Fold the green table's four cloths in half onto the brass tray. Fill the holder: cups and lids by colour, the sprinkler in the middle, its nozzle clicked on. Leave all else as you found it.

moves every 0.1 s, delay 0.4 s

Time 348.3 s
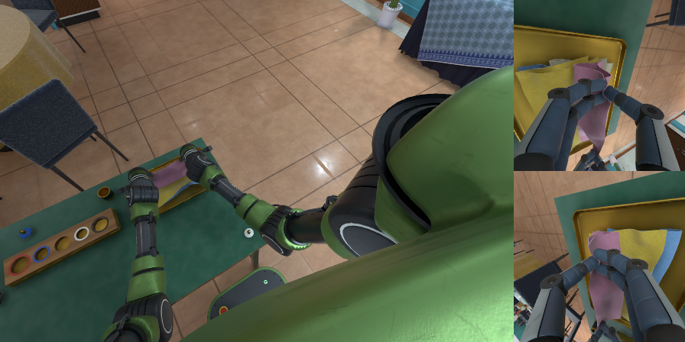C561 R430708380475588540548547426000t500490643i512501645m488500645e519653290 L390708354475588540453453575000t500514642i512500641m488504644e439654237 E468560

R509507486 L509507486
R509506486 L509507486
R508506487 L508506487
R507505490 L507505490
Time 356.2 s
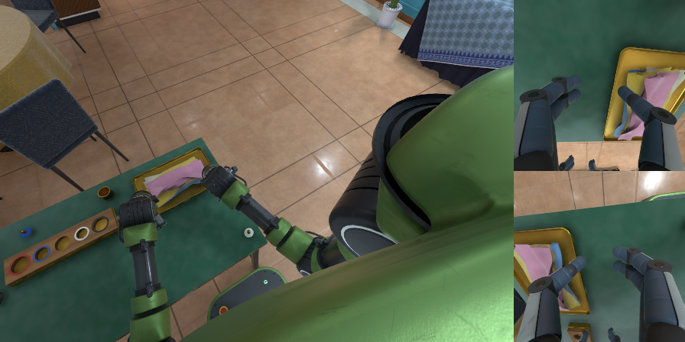C561 R462702342495600508553509416038t500472646i512527647m488527647e542658270 L410702317496600506446493584053t500536646i512466647m488466647e446658216 E468560

R525502470497503499500 L507500540495500496500
R524503472497503499500 L505500540496500497500
R523503473497503499500 L504501540497500497500
R522504473498503499500 L502502539497500498500
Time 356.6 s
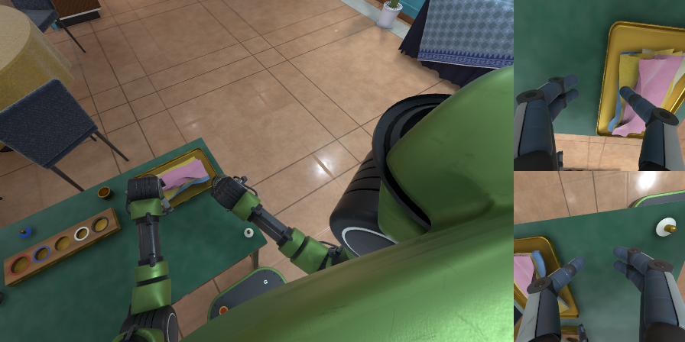C561 R472703331496600506550507414040t500471646i512528647m488528647e551657263 L414702331501600498446502584059t500539646i512462646m488462647e443655232 E468560

R522504472498503498500 L502504536497500498500
R523505470498504498500 L502506531497500498500
R522506470498504499500 L502510520498500498500
R520507472 L501513510
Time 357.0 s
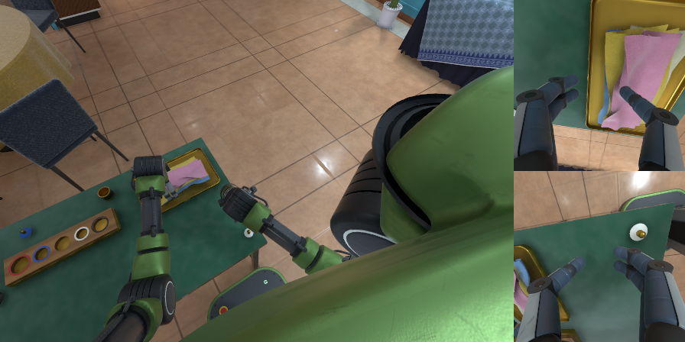C561 R480704322498600503547504412040t500471646i512528647m488528647e560655258 L416702345505600492446509584059t500539646i512462646m488462647e440650248 E468560

R515506478499502500500 L501514502
R510504484 L501512498
R505502491 L500508498500500500500
L500505498
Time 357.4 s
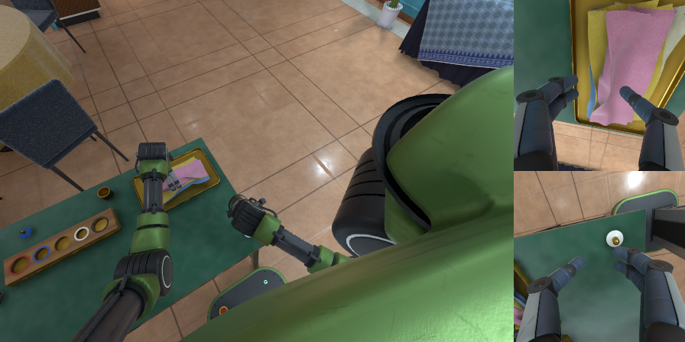C561 R488706312499600501543501410040t500471646i512528647m488528647e570652254 L416705355507599488447514583059t500539646i512462646m488462647e438643261 E468560

hold
hold
hold
R501500498
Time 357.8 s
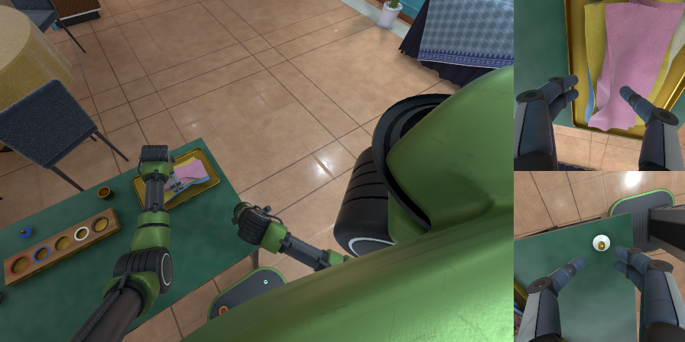C561 R491707308499600500542501409040t500471646i512528647m488528647e576649254 L417709355508599488447514583059t500539646i512462646m488462647e438643262 E468560

hold
hold
L499499499
hold
hold
